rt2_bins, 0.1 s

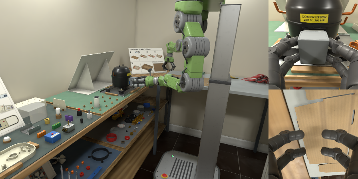R 367 -638 880, 0 4 -100, -99 12 0, 28, tips 18 -22 130, 18 22 130, -18 22 131, -18 -22 131. L 433 49 912, 99 0 -15, 0 -100 0, 46, tips 18 31 146, 18 -31 146, -18 -31 146, -18 31 146. Base. Camera -99 1232 1248, 40 -87 -29, -91 -42 2

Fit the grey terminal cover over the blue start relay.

0 128 128 128 128 128 128 198 128 128 128 128 128 128 128 128 128 128 128 128 129 128 127 128 128 128 193 128 128 128 128 128 128 128 128 128 128 128 128 128 128 128
